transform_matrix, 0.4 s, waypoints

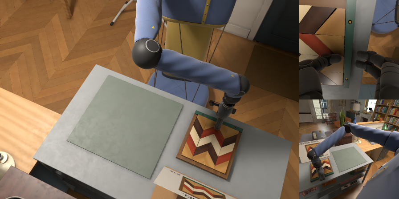R 606 225 36, 1 0 -100, -97 25 -1, 37, tips 0 -32 159, 15 28 161, -15 28 161. Camera 1303 -52 1411, -48 -7 -88, -18 98 2
matrix: -0.248 -0.969 0.012 0.606 -0.969 0.248 -0.004 0.225 0.001 -0.013 -1.000 0.036; gripper: 0.037; thumb: 0.000 -0.032 0.159; index: 0.015 0.028 0.161; middle: -0.015 0.028 0.161

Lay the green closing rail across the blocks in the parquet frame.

matrix: -0.248 -0.969 0.012 0.607 -0.969 0.248 -0.004 0.226 0.001 -0.013 -1.000 0.044; gripper: 0.058; thumb: 0.000 -0.046 0.161; index: 0.015 0.034 0.160; middle: -0.015 0.034 0.161
